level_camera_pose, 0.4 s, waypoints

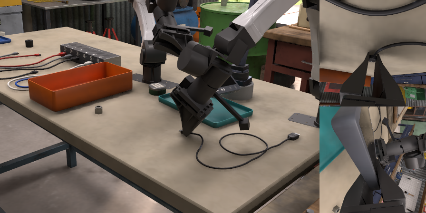R 98 306 1108, 24 53 -82, 37 -83 -42, 14. L 83 444 927, -51 82 26, -47 -1 -88, 14. Camera 457, 1 38 93, 100 -2 0
R524577527524553418537417458014 L521611482449582526453499412014

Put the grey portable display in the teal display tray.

R524577527523553419537418457004 L520611481448582525453497412032
